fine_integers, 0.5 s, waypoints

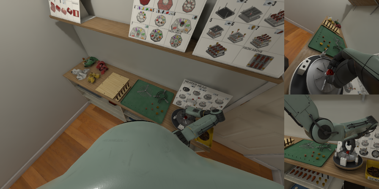R 374 -438 975, 0 0 -100, 79 61 0, 18, tips 20 37 148, 31 75 150, 8 73 150, -13 51 67. Base. Camera 101 -7 1807, 56 -5 -83, -10 -100 0
37375,-43822,97495,-13820,-28193,-31,1771,2027,3729,14809,3109,7480,14992,830,7340,14954,-1344,5138,6743,0,0,0

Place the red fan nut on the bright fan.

37364,-43831,97080,-15033,-27564,-37,276,2064,4928,14473,2987,6893,14833,817,6695,14675,-1339,5056,6793,17,7,4
